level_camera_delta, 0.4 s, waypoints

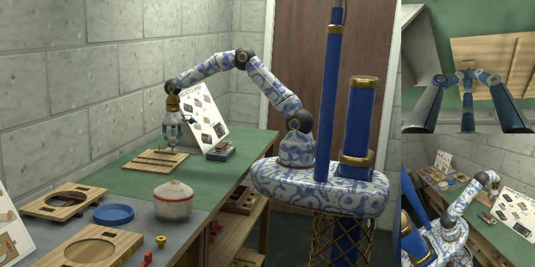R -109 561 1930, 0 100 0, -77 0 -63, 1, tips 0 -9 147, 8 4 147, -7 4 148. Base. Camera 619, 1 26 97, 100 -3 0

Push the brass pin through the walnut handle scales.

R515451494500500500499t500504498i490496495m509497496 B500500500
